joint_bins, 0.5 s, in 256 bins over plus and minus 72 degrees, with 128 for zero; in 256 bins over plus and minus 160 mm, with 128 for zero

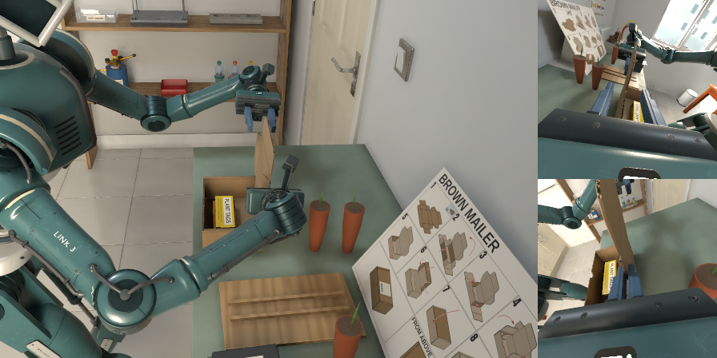R joints 55 38 -50 82 118 -70 -61, 522 -85 998, -3 90 -43, 100 -1 -9, 6. L joints 44 24 -15 78 108 -87 123, 535 113 1058, -1 -98 -18, -100 -1 10, 46. Torso joints 397. Base. Camera 381 -936 1609, 14 82 -55, 99 -14 5

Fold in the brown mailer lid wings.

128 128 128 128 128 128 128 0 144 126 126 96 127 119 113 106 128 128 128 128
